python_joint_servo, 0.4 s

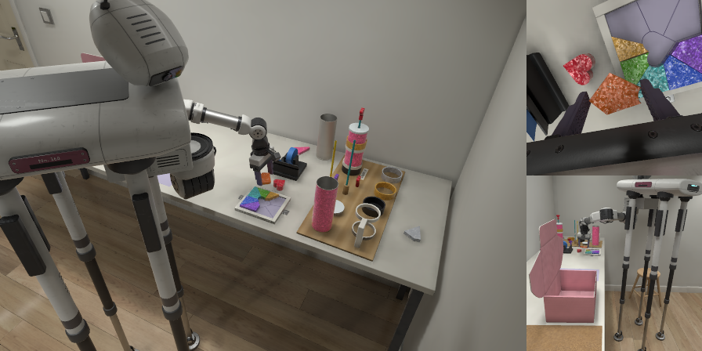R joints -106 99 103 124 89 67 33, 540 278 75, 12 -5 -99, -76 -65 -5, 71. Torso joints 667. Base. Camera 195 -863 1003, 22 76 -61, 96 -28 0
arm.servo_j([-1.858, 1.731, 1.805, 2.161, 1.546, 1.161, 0.585])
arm.gripper.move(0.071)
torso.move(0.667)
base.move(0.000, 0.000, 0.000)

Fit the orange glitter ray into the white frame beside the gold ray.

arm.servo_j([-1.774, 1.604, 1.799, 2.105, 1.360, 1.212, 1.060])
arm.gripper.move(0.066)
